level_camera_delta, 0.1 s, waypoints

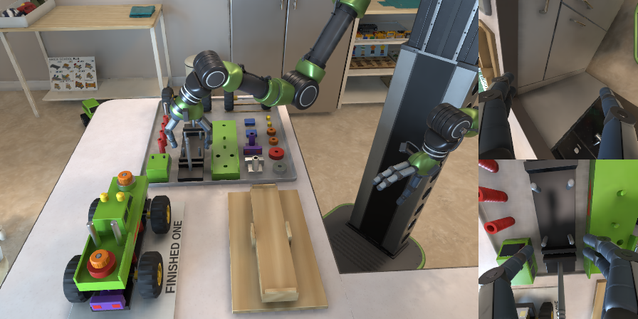R -145 584 805, 0 100 0, 100 0 7, 77, tips 0 -48 146, 12 46 147, -12 46 147. L 421 667 681, -66 72 -23, 68 69 23, 126, tips 0 75 145, 12 -74 147, -12 -74 147. Base. Camera 1567, 0 63 78, 100 0 0

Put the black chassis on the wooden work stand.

R500515500501500501499t500500500i500501500m500501500 L500500500500500500500 B500500500
